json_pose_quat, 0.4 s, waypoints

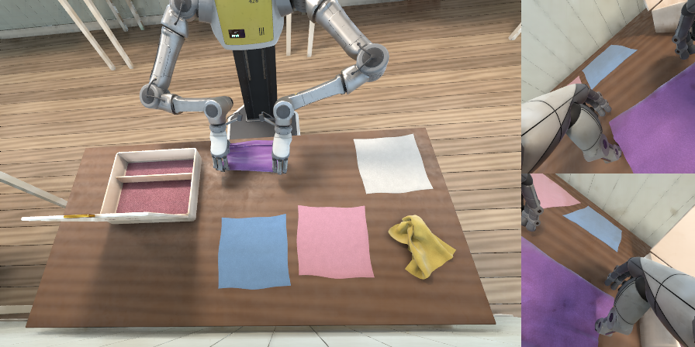R 597 -117 45, -2 0 -100, 99 -11 -2, 67, tips 12 9 134, 25 92 135, 7 92 135, -12 93 132. L 622 102 47, -1 0 -100, -99 12 1, 67, tips 12 -9 134, 25 -92 135, 7 -92 135, -12 -93 131. Base. Camera 1143 103 999, -44 -7 -89, 1 100 -9
{"right": {"position": [0.597, -0.117, 0.045], "rotation": [0.007, -0.745, -0.667, 0.006], "gripper": 0.067, "thumb": [0.012, 0.009, 0.134], "index": [0.025, 0.092, 0.135], "middle": [0.007, 0.092, 0.135], "ring": [-0.012, 0.093, 0.132]}, "left": {"position": [0.622, 0.102, 0.047], "rotation": [0.004, 0.662, -0.749, -0.003], "gripper": 0.067, "thumb": [0.012, -0.009, 0.134], "index": [0.025, -0.092, 0.135], "middle": [0.007, -0.092, 0.135], "ring": [-0.012, -0.093, 0.131]}, "base": [0.000, 0.000, 0.000]}

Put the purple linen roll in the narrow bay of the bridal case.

{"right": {"position": [0.597, -0.117, 0.039], "rotation": [0.006, -0.746, -0.666, 0.005], "thumb": [0.012, 0.008, 0.134], "index": [0.025, 0.094, 0.135], "middle": [0.007, 0.094, 0.135], "ring": [-0.011, 0.094, 0.132]}, "left": {"position": [0.622, 0.100, 0.041], "rotation": [0.004, 0.671, -0.741, -0.003], "index": [0.025, -0.093, 0.135], "middle": [0.007, -0.093, 0.135]}}
